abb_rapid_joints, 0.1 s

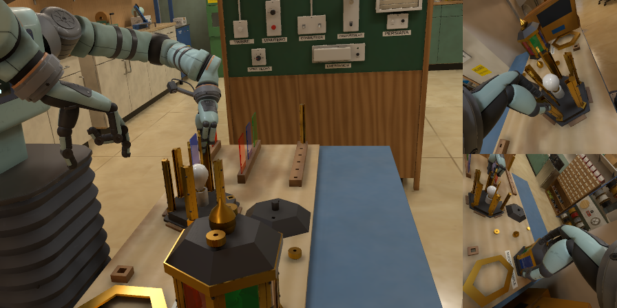R joints 122 97 -121 130 -99 41 -173, 410 -250 289, 0 0 -100, 80 60 0, 40, tips 13 3 104, 13 75 105, 5 37 62. L joints 46 66 -51 111 106 -59 10, 421 163 144, -19 -13 -97, -56 83 0, 3, tips 13 -26 105, 14 -45 106, 6 -38 53. Torso joints 297. Base. Camera 731 -760 491, -24 91 -35, 97 22 -8
T_ROB_R: MoveAbsJ [122.3,96.8,-121.1,130.1,-98.8,41.1,-172.6], vmax, fine, tool0;
T_ROB_R: g_MoveTo 40.2;
T_ROB_R: Set_thumb [12.6,3.2,104.3];
T_ROB_R: Set_index [13.0,75.3,105.3];
T_ROB_R: Set_middle [5.2,36.7,62.0];
T_ROB_L: MoveAbsJ [46.4,65.6,-51.0,111.4,105.8,-59.4,9.6], vmax, fine, tool0;
T_ROB_L: g_MoveTo 2.7;
T_ROB_L: Set_thumb [12.5,-25.9,104.8];
T_ROB_L: Set_index [13.8,-44.7,105.9];
T_ROB_L: Set_middle [5.7,-37.6,53.3];
Set_torso [297.1];
Set_base [0.0,0.0,0.0];

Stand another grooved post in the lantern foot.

T_ROB_R: g_MoveTo 40.4;
T_ROB_R: Set_thumb [12.5,3.1,105.0];
T_ROB_R: Set_index [13.0,75.1,105.3];
T_ROB_R: Set_middle [5.2,36.7,62.1];
T_ROB_L: g_MoveTo 8.8;
T_ROB_L: Set_thumb [12.5,-21.5,104.8];
T_ROB_L: Set_index [12.3,-54.8,105.9];
T_ROB_L: Set_middle [5.7,-37.1,54.8];
